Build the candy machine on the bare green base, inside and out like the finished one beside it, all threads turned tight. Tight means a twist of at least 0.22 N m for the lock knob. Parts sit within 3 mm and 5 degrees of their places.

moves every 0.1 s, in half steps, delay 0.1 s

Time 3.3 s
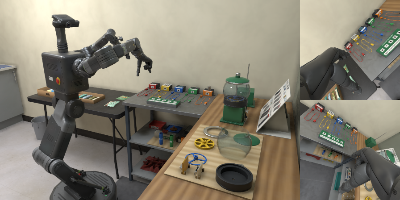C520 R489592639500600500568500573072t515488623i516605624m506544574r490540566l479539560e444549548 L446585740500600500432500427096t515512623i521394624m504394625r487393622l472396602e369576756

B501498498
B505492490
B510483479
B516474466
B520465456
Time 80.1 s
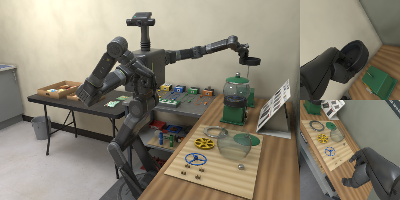C520 R492580497500600500600500501035t515512625i515581626m506544574r490541566l479539560e425588521 L680590705523596519423529444005t515466624i515437625m507455563r490457556l478459551e592575731

L500508500
L500506500
hold
hold
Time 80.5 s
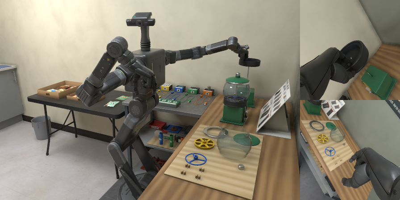C520 R492580497500600500600500501035t515512625i515581626m506544574r490541566l479539560e425588521 L680592705522596519423529444005t515466624i515437625m507455563r490457556l478459551e592576732

hold
L500508500
L500520500
L498538500e495506509
L498552500e493508511
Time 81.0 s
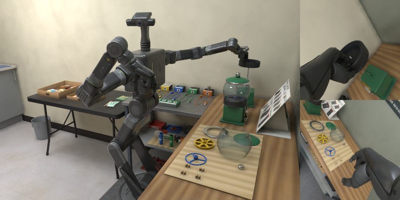C520 R492580496500600500600500501035t515512625i515581626m506544574r490541566l479539560e425588521 L680595705522596519423529444005t515466624i515437625m507455563r490457556l478459551e592577732

L500568500
L500580502
L500586500
L500588500
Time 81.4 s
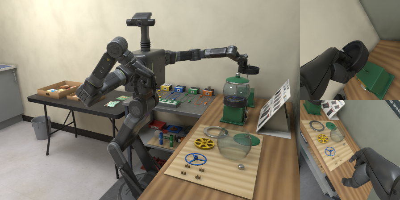C520 R492580497500600500600500501035t515512625i515581626m506544574r490541566l479539560e425588521 L680609705522596519423529444005t515466624i515437625m507455563r490457556l478459551e590580734

L500588500
L500586500
L500586498
L500582500
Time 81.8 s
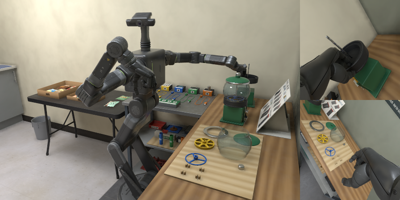C520 R492580497500600500600500501035t515512625i515581626m506544574r490541566l479539560e425588521 L680627705522596519423529444005t515466624i515437625m507455563r490457556l478459551e589585735

L500570500e501516494
L500550500e503508494
L500530500
L498520500
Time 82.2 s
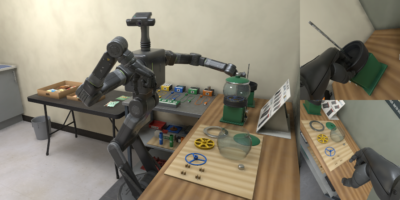C520 R492580497500600500600500501035t515512625i515581626m506544574r490541566l479539560e425588521 L680640705522596519423529444005t515466624i515437625m507455563r490457556l478459551e590589733

L498510500i509540476
L500506500
hold
hold
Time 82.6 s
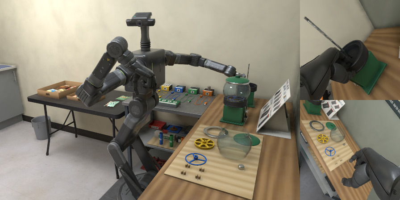C520 R492580497500600500600500501035t515512625i515581626m506544574r490541566l479539560e425588521 L680643705523596519423529444005t516466624i515437625m507455563r490457556l478459551e590590733

hold
L500500500t502480493i504522491
Lt500501500i500501500
Li500499500
L500500500t500501500i500499500
Lt500501500i500499500
Lt500502500i500498500
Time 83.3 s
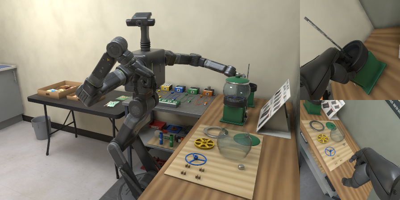C520 R492580496500600500600500501035t515512625i515581626m506544574r490541566l479539560e425588521 L680643705523595519423530444009t515468624i515434626m507455563r490457556l478459551e590590733

Lt500511500i500492500m500501504r500502504l500500502
Lt500517500i500487500m500501506r500501504l500501503
L500498500t500512500i500490500m499500506r500502507l500502506
Li500497500m499500506
Lm500500506r500500504l500500503
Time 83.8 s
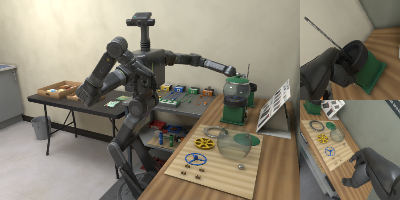C520 R492580496500600500600500501035t515512625i515581626m506544574r490541566l479539560e425588521 L680643705523595519423530444028t515482624i515423626m507456568r490459560l478460554e590590733

Lr500500502l501500502
Lm500500502r500500502
hold
L500494500r500500502l500500501
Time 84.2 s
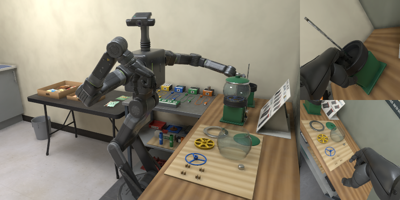C520 R492580496500600500600500501035t515512625i515581626m506544574r490541566l479539560e425588521 L680643705523595519423530444028t515483624i515424626m506456574r490459565l479461558e590590733

L500490500
L500482500
L500472500
L500454496
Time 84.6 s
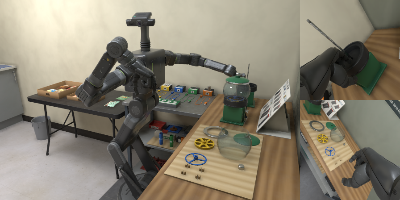C520 R492580496500600500600500501035t515512625i515581626m506544574r490541566l479539560e425588521 L679640705523595519423530444028t515483624i515424626m506456574r490459566l478461559e590589733

L497434486498502500500
L493416470496506500500
L488406455496508500500
L482402437496510500500
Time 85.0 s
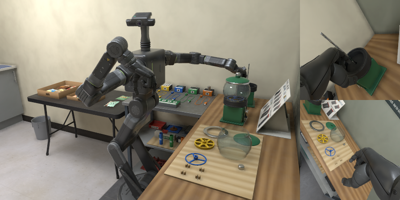C520 R492580497500600500600500501035t515512625i515581626m506544574r490541566l479539560e425588521 L678627701523596517421529445028t515483624i515424626m506456574r490459566l478461559e590586734

L479404426494512501500e516474480
L478412420492512501500e518474476
L480414413492514501500e521476470
L478422410492514501500e523478466
